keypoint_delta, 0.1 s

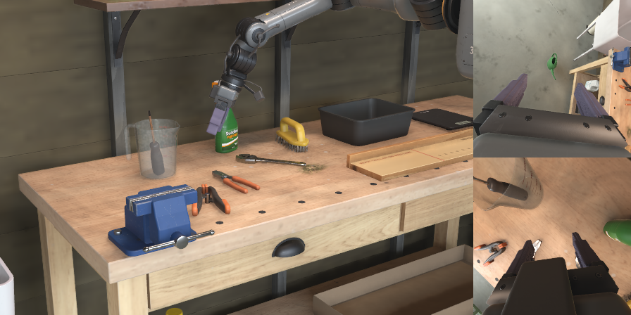R -64 536 1913, -37 92 -12, 12 17 98, 78. L 488 290 1031, -56 81 -18, -55 -20 81, 94. Base. Camera 653, 0 31 95, 100 0 0

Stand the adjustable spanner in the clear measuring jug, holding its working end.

R515510514512511509537508505 L500500500 B500500500
